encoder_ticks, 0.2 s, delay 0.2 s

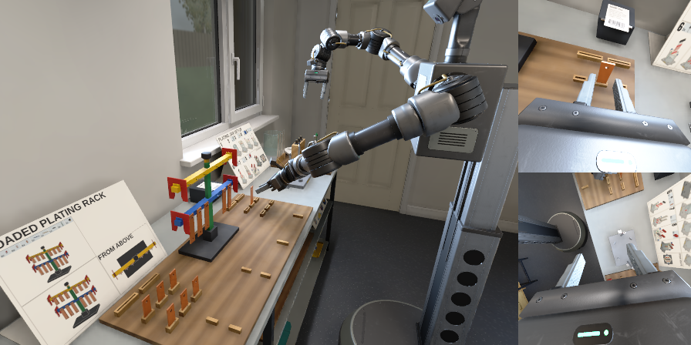R joints 130 44 -125 86 -68 44 50, 560 -338 477, 4 38 -92, 100 -8 1, 76. L joints 61 9 -100 71 -8 -60 106, 691 37 110, 82 -1 -57, -1 -100 0, 33. Torso joints 850. Base. Camera 260 1186 654, 33 -87 -36, -93 -36 1
3532,2551,621,3028,1278,2550,2616,76,2740,2151,911,2851,1956,1367,3259,33,850,0,0,2048

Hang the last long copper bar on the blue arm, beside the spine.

3533,2551,622,3030,1278,2550,2617,76,2728,2098,904,2692,1981,1471,3239,41,850,0,0,2048
